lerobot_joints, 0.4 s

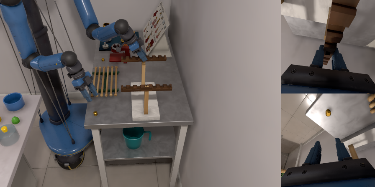R joints 3 -7 123 1 -90 -2, 477 -229 155, 46 0 -89, 1 100 0, 42. L joints -22 23 100 -26 -101 43, 610 104 242, 46 27 -84, -51 86 0, 26. Torso joints 744. Base. Camera 1102 -927 989, -33 67 -67, 89 45 1
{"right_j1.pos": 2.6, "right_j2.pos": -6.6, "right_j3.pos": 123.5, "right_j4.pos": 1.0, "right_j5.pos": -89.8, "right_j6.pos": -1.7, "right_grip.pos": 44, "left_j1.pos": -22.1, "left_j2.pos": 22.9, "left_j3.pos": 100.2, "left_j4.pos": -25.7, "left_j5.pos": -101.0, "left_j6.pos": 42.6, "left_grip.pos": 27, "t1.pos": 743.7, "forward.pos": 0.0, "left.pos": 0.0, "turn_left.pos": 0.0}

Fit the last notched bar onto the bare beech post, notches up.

{"right_j1.pos": 2.5, "right_j2.pos": -6.6, "right_j3.pos": 123.5, "right_j4.pos": 1.0, "right_j5.pos": -89.8, "right_j6.pos": -1.6, "right_grip.pos": 44, "left_j1.pos": -22.0, "left_j2.pos": 21.2, "left_j3.pos": 98.5, "left_j4.pos": -25.3, "left_j5.pos": -97.7, "left_j6.pos": 43.7, "left_grip.pos": 0, "t1.pos": 743.7, "forward.pos": 0.1, "left.pos": 0.1, "turn_left.pos": 0.0}
